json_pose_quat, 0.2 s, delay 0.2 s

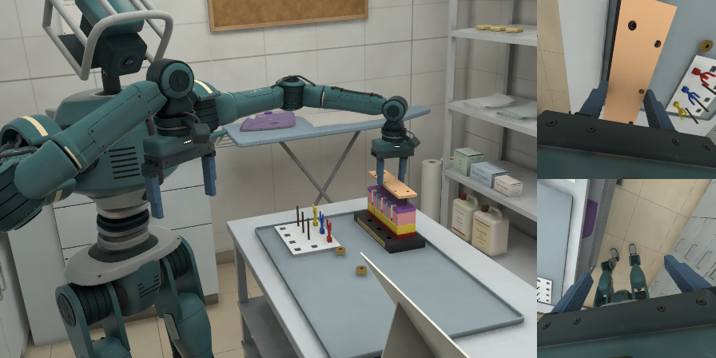R 396 -128 1229, 0 0 -100, 0 -100 0, 110. L 361 650 1018, -6 -1 -100, -57 -82 4, 54. Base. Camera 1110 -698 1573, -63 70 -33, 75 65 -6
{"right": {"position": [0.396, -0.128, 1.229], "rotation": [0.000, -1.000, 0.000, 0.000], "gripper": 0.110}, "left": {"position": [0.361, 0.650, 1.018], "rotation": [0.012, 0.953, -0.301, -0.025], "gripper": 0.054}, "base": [0.000, 0.000, 0.000]}

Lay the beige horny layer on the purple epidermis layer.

{"left": {"position": [0.360, 0.648, 1.014], "rotation": [0.014, 0.953, -0.301, -0.025], "gripper": 0.044}}
